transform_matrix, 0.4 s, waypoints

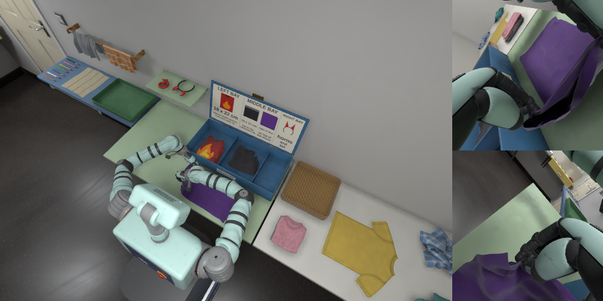R 367 211 111, 0 11 -99, 0 99 11, 0, tips 9 41 101, 18 43 103, 4 50 105. L 484 214 112, 11 -6 -99, 0 100 -6, 0, tips 8 -44 100, 17 -40 103, 3 -51 106. Base. Camera -60 -332 1385, 48 28 -83, 51 -86 1
right matrix: -1.000 -0.005 0.005 0.367 -0.004 0.994 0.107 0.211 -0.005 0.107 -0.994 0.111; gripper: 0.000; thumb: 0.009 0.041 0.101; index: 0.018 0.043 0.103; middle: 0.004 0.050 0.105
left matrix: -0.994 0.000 0.110 0.484 -0.007 0.998 -0.064 0.214 -0.109 -0.064 -0.992 0.112; gripper: 0.000; thumb: 0.008 -0.044 0.100; index: 0.017 -0.040 0.103; middle: 0.003 -0.051 0.106
base: 0.000 0.000 0.000

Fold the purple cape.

right matrix: -1.000 -0.003 -0.001 0.366 -0.003 0.988 0.151 0.171 0.001 0.151 -0.988 0.133; thumb: 0.016 0.060 0.089; index: 0.016 0.029 0.096; middle: 0.004 0.039 0.100
left matrix: -0.992 0.000 0.128 0.485 -0.004 1.000 -0.027 0.173 -0.128 -0.028 -0.991 0.136; thumb: 0.016 -0.062 0.090; index: 0.017 -0.027 0.096; middle: 0.004 -0.038 0.100
